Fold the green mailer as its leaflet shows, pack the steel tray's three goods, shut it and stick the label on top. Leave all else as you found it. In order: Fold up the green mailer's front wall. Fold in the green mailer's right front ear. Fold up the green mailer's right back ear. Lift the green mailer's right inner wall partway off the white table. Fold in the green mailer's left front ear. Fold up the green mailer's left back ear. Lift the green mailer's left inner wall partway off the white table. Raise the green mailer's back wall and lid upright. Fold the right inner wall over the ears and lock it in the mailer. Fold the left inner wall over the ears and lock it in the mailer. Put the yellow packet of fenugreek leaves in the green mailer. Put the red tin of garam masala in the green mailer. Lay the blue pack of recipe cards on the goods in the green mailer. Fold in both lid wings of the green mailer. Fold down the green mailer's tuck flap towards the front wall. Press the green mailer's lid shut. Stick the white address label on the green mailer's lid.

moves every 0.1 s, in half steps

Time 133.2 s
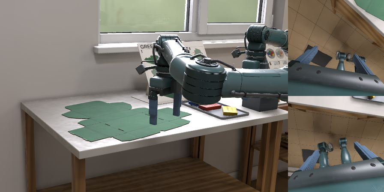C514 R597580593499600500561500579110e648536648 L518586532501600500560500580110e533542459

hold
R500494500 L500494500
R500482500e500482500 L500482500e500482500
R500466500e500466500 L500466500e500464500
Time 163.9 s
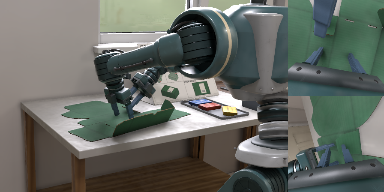C514 R483605648438570463550571550035e588558641 L484616631525594524570500429079e475550544

hold
hold
R509484511507498489500
R520468522516496475500
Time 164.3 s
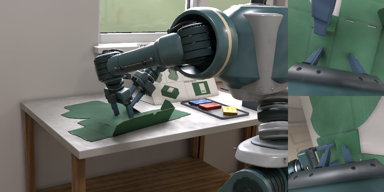C514 R485602649443575466554566553035e587557642 L484616631525594524570500429079e475550544

R527468531519494472500
R529480533519494472500e485446513
R533486535519496470500e483452508
R535488535519496470513e480460504
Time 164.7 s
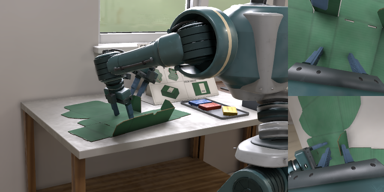C514 R492597656462589476564544563035e584546645 L484616631525594524570500429079e476550544

R531492531519498470500
R526492526519498470527
R522492524517498469500
R524492522517498469535
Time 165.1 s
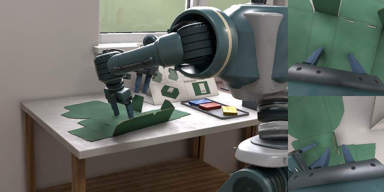C514 R498595661484598488570520569042e579539644 L484616631525594524570500429079e476550544

R537498517514498475500
R553508513512498481500
R574524507507500489500
R589534496
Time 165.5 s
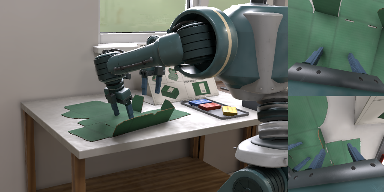C514 R511597663496600496571506570070e584537647 L484616631525594524570500429079e476550544

R597540493e601510535
R595540495
R587540494
R575544495
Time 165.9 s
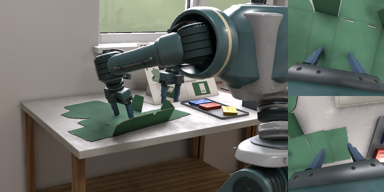C514 R531606662495600496571506570070e605540652 L484616631525594524570500429079e476550544

R546542498
R518536500
R504534500
R500534500
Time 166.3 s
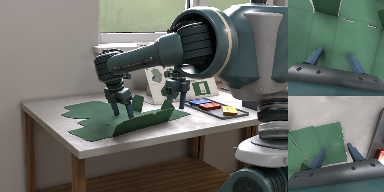C514 R535614662496600496571506570070e611543652 L484616631525594524570500429079e476550544

R500522502
hold
hold
R492506497
R485504493
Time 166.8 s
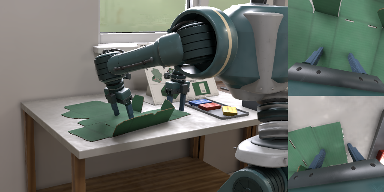C514 R535615662496600497571505570071e610544652 L484616631525594524570500429079e476550544

R481502490
R483502490
hold
R490502495
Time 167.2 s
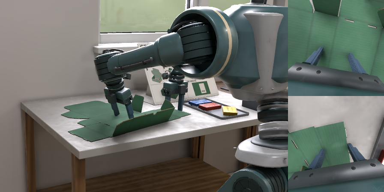C514 R533615661497600497572504570072e608544652 L484616631525594524570500429079e476550544

R490500495
R490494495
R491486493
R489476493
R487468491493498505500
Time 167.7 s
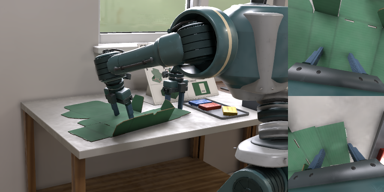C514 R533612661497600497572504570072e608543652 L484616631525594524570500429079e476550544

R483462488489498511500
R479460484487500515500
R476460482487500515500
R474462479484498517500
